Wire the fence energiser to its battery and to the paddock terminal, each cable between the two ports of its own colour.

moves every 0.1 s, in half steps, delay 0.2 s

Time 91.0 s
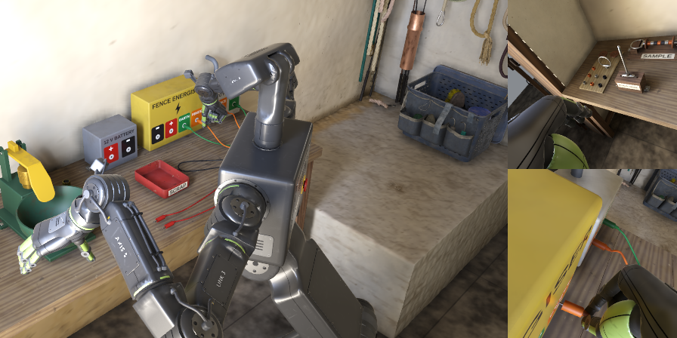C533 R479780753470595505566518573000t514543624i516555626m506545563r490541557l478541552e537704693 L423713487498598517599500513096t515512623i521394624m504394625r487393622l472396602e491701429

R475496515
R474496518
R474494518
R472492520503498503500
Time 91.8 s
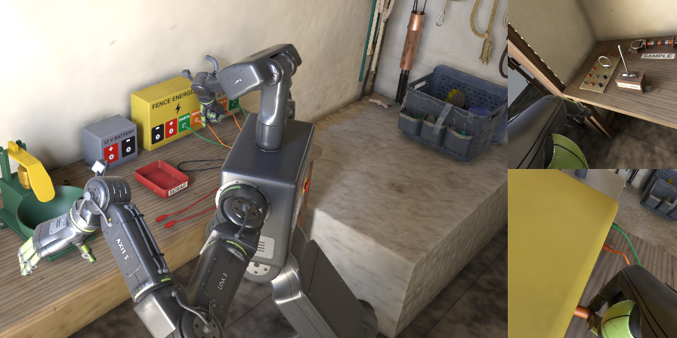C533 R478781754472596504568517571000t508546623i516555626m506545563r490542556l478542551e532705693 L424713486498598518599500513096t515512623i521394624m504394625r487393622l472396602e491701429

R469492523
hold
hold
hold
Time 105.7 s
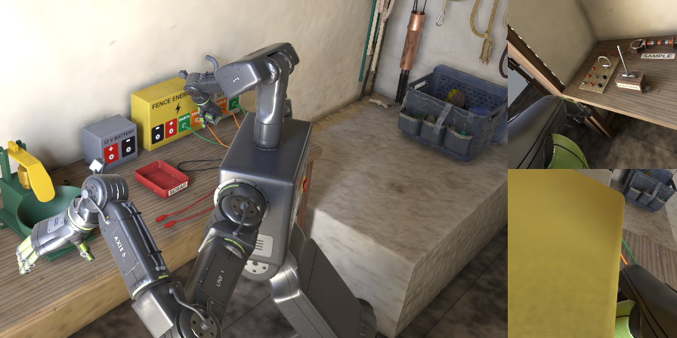C533 R477782754476597508578515561000t507549621i516556627m507545563r490543556l478542551e527706693 L423713487498599517599500513096t515512623i521394624m504394625r487393622l472396602e491701429

hold
hold
R483494498
R482494497
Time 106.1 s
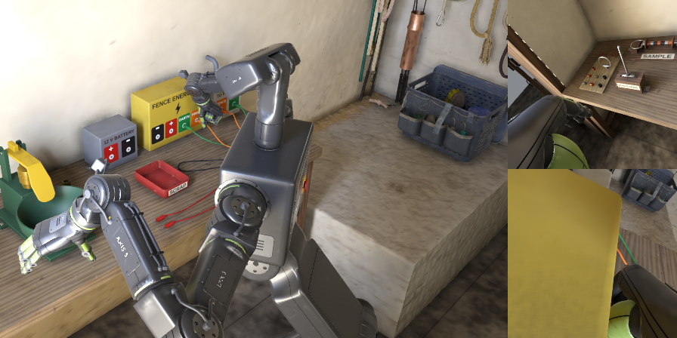C533 R477782754475597508578515561000t508549621i516554626m507545563r490543556l478542551e528706693 L423713487498598517599500513096t515512623i521394624m504394625r487393622l472396602e491701429

R482494497
R482494497
R480496495
hold
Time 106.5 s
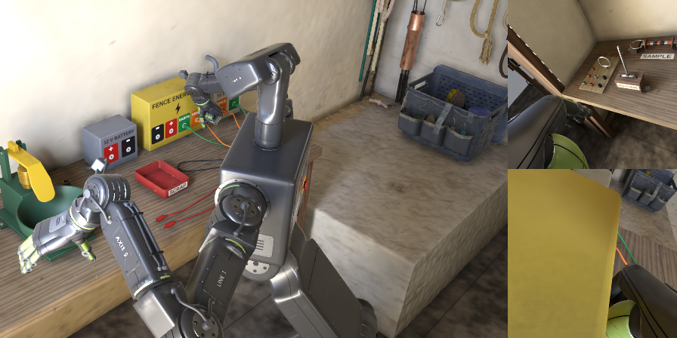C533 R477782753476597508578515561000t508549621i516554626m507545563r490543556l478542551e528706693 L423713487498598517599500513096t515512623i521394624m504394625r487393622l472396602e491701429

hold
hold
R480494501
R476492502
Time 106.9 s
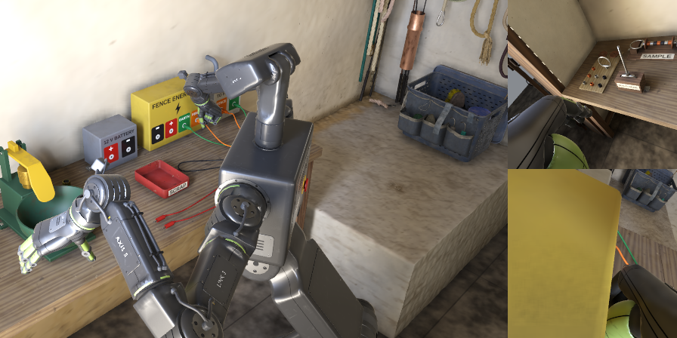C533 R476782753476597508578515561000t509549621i516554626m507545563r490543556l478542551e528706693 L423713487498598517599500513096t515512623i521394624m504394625r487393622l472396602e491701429

R472490504
R468490505
R466490505
R462490506
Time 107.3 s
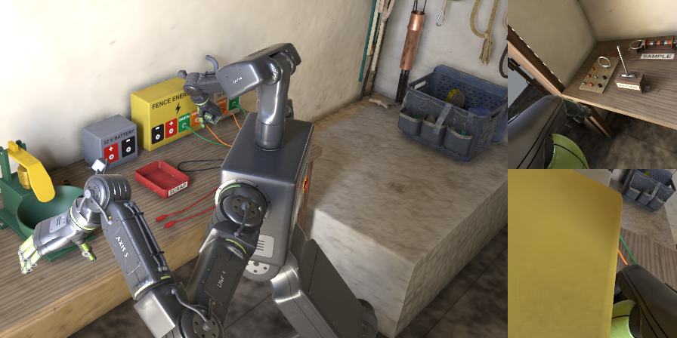C533 R476782753476597508578514560000t508549621i516555626m507545563r490543556l478542551e527706693 L424713487498598517599500513096t515512623i521394624m504394625r487393622l472396602e491701429

hold
hold
hold
R463490508
R459490509
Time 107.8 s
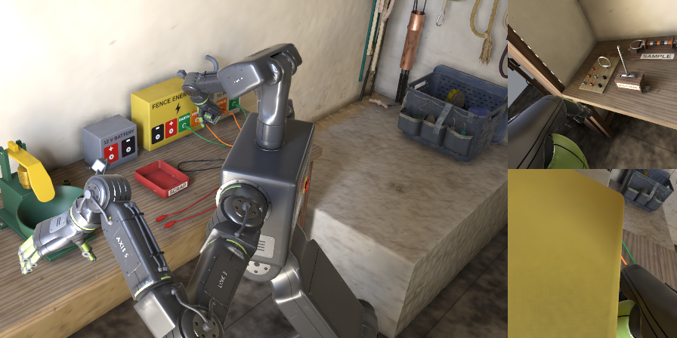C533 R476781753477597508579514560000t508549621i516555626m507545563r490543556l478542551e525706693 L424713487498598517599500513096t515512623i521394624m504394625r487393622l472396602e491701429

R455490510
R453490511
R452490513
R450490514
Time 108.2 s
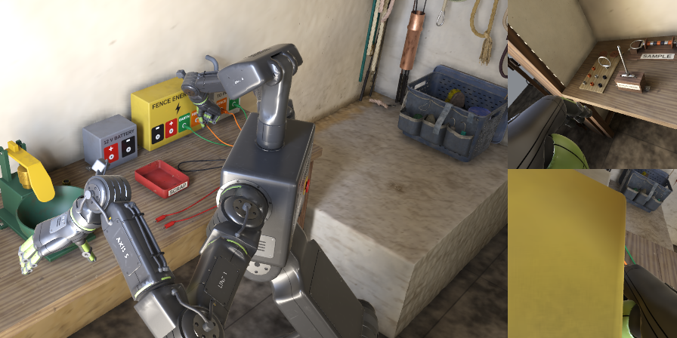C533 R476781753478597508579514559000t508550621i516556627m507545563r490543556l478542551e524706693 L424713487498598517599500513096t515512623i521394624m504394625r487393622l472396602e491701429

hold
hold
hold
hold
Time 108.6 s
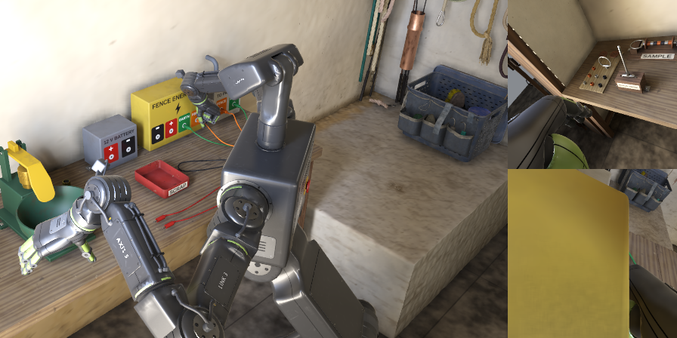C533 R475782753478597508580513559000t507552620i515559627m507545563r490543556l478542551e523707693 L424713487498598517599500513096t515512623i521394624m504394625r487393622l472396602e491701429

R481490499501494504500t514523488
R498492494501496504500t514516493i507465484m500499502r500500501l500499501
R498494494501498502500t511499500i503484494m500500504r500499502
Rt509484503i500502498m500497508r501496506l501497505
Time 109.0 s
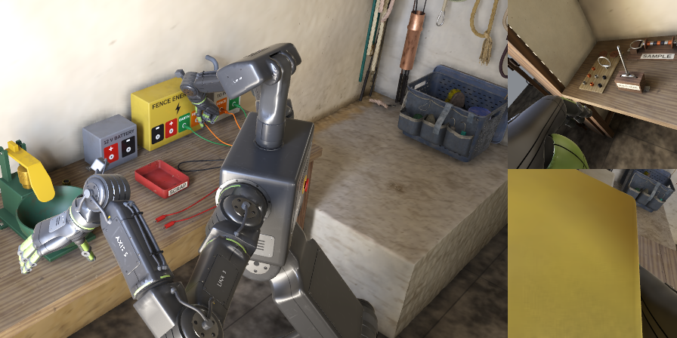C533 R474782754476597508579514560000t505551620i516558627m506546563r490543556l478542551e523706693 L423713487498599517599500513096t515512623i521394624m504394625r487393622l472396602e491701429

Rt509482504i499508499m500499506r500498507l501498507
Rt509482503i498509499r500499506
Rt503492501m500500502
R501494498t500498500m500500502r500500502l500500502
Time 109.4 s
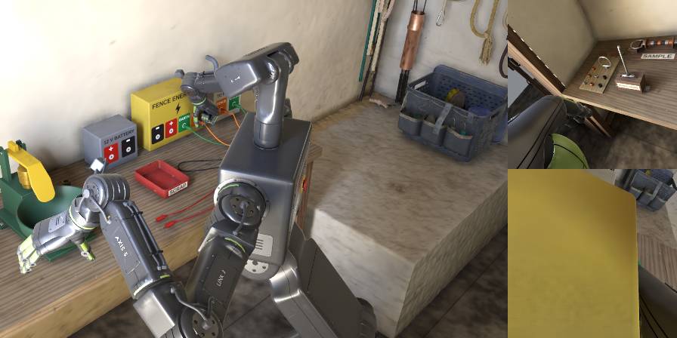C533 R474782754476597508578515561004t514534624i515563626m506544570r490540563l479539557e525706693 L423713487498599517599500513096t515512623i521394624m504394625r487393622l472396602e492701429

R507496496501498502500t499501500m500500502
R514496496501496504500m500500502
R519496495502494506500i500498500m500500502
R521494492502494508500i500498500
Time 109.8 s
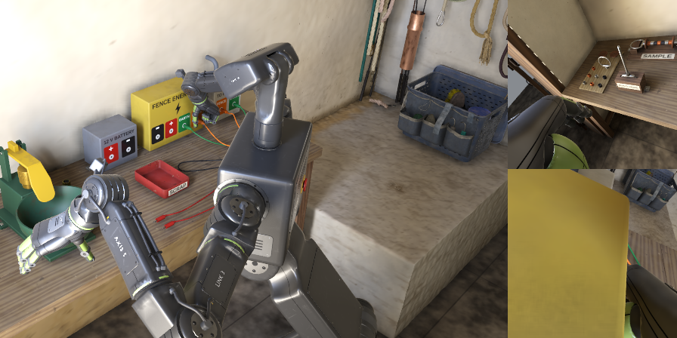C533 R475781753475596508577515561010t515530624i515566625m506544572r490540566l478539560e526706693 L423713487498599517599500513096t515512623i521394624m504394625r487393622l472396602e491701429

R519494493502494506500i500498500
R515496494501496504500
hold
hold
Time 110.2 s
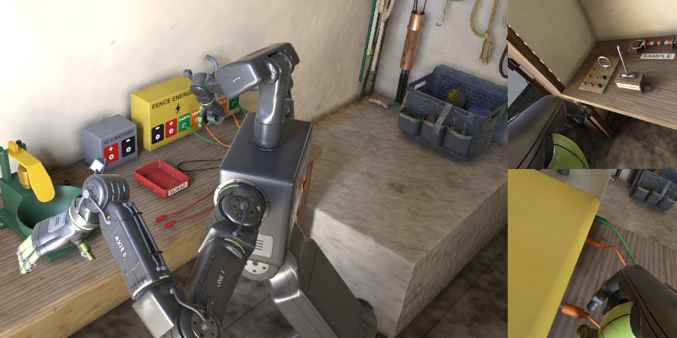C533 R479780752470595508574517565009t515530624i515564625m507544574r490540566l478539560e534705693 L423713487498598517599500513096t515512623i521394624m504394625r487393622l472396602e491701429

hold
Rt500505500i501496500
hold
hold
Rt500504500i500496500
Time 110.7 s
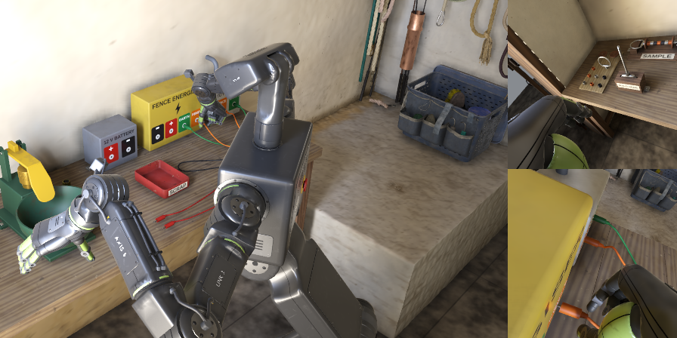C533 R479780752470595508574518565007t515531624i515563625m507544574r490540566l478539560e536705693 L423713487498599517599500513096t515512623i521394624m504394625r487393622l472396602e491701429

Rt500504500
Rt500504500i500496500
Rt499504500i500496500
Rt500505500i501496500
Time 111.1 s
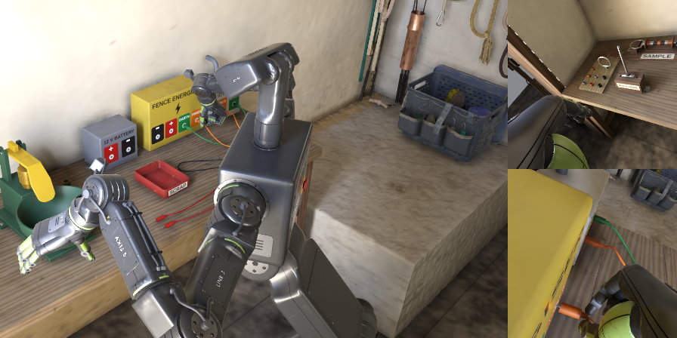C533 R479781752470595508574518565000t515537624i516558625m507544574r490540566l478539560e536705693 L423713487498599517599500513096t515512623i521394624m504394625r487393622l472396602e491701429

Rt500505500i500501500
Rt500507500
Rt501514495i502486495m500500499r500500499l501500499
Rt503525488i505473488m500500497r500500497l501500497
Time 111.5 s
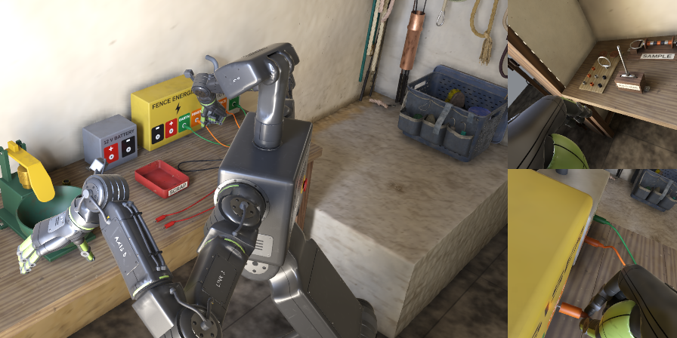C533 R479780752470595508574518565000t515539625i516557626m507544574r490540566l478539560e536705693 L423713487498599517599500513096t515512623i521394624m504394625r487393622l472396602e491701429

Rt504533481i507464481
Rm500500497r500500497l501500497
Rt504528485i506470484m500500497r500500497l501501497
Rt505528484i507470483m500500497
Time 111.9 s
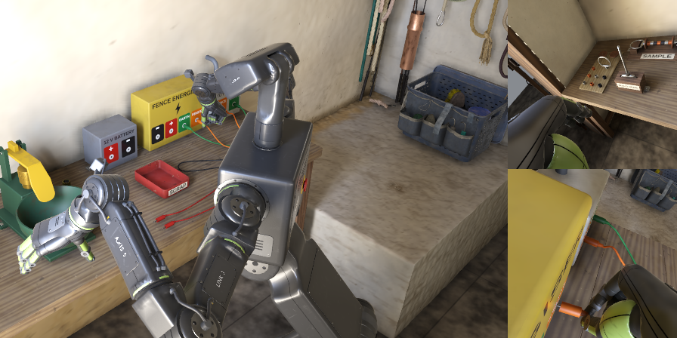C533 R479781752470595508574518565000t515544624i516555625m507544572r490540563l479539557e536705693 L423713487498598517599500513096t515512623i521394624m504394625r487393622l472396602e491701429

R496496501m500500497r500500497l500500498
Rm500500497l500500498
Rm500500497r500501497l500500498
Rt505529484m500500497l500501498
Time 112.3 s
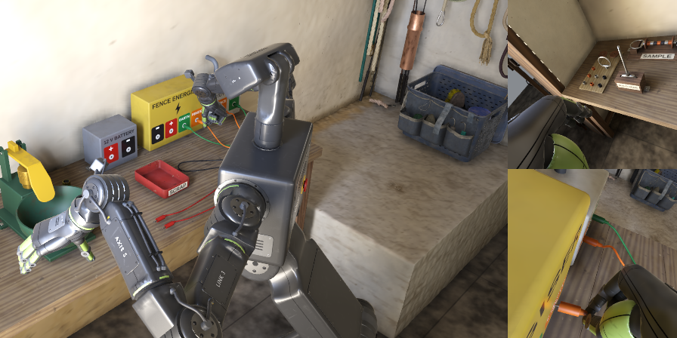C533 R480781752470595508574518565000t515545623i516553625m507544568r490540560l479540554e536705693 L423713487498598517599500513096t515512623i521394624m504394625r487393622l472396602e491701429

Rm500500497
R492496502m500501498r500501499l500501499
R488494503m500501498l500501499
R483494507r499501499
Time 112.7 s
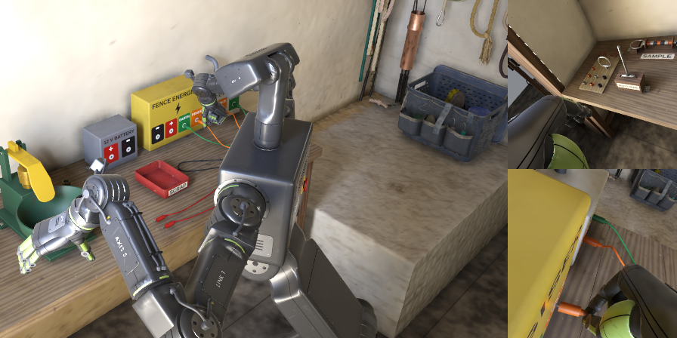C533 R480781752470595508574518565000t514545623i516554625m507544564r490541557l479540552e536705693 L423713487498598517599500513096t515512623i521394624m504394625r487393622l472396602e491701429

R479494508r499501499l500501499
R475494509503498503500
R473494507r500501499
R471494508t508528485
